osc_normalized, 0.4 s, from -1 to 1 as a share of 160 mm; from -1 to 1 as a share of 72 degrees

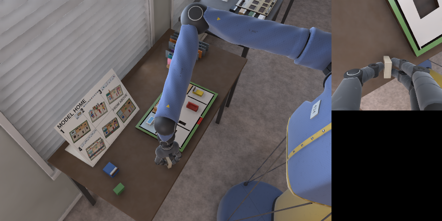R 649 53 46, -4 -3 -100, -79 -61 5, 15, tips 0 -19 177, 15 19 178, -15 20 178. Base. Camera 526 592 1285, 14 -55 -82, -97 -26 1

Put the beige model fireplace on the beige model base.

[0.000, 0.000, 0.000, 0.000, 0.000, 0.000, 1.00, 0.000, 0.110, -0.058, 0.000, -0.080, -0.034, 0.000, -0.080, -0.034, 0.000, 0.000, 0.000]
